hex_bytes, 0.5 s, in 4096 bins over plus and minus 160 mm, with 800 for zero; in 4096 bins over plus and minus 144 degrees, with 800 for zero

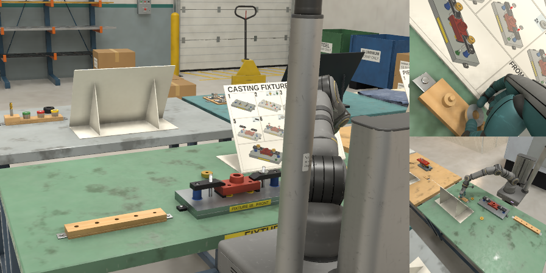R 353 552 1620, 0 100 0, -44 0 90, 12, tips 14 22 91, 15 56 92, 5 37 55. Base. Camera 578, 1 28 96, 100 -2 0

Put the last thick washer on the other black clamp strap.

85E7E379F7FF80A7F2FFF7FC8127F77FA7EE7F780080D7EE800800800
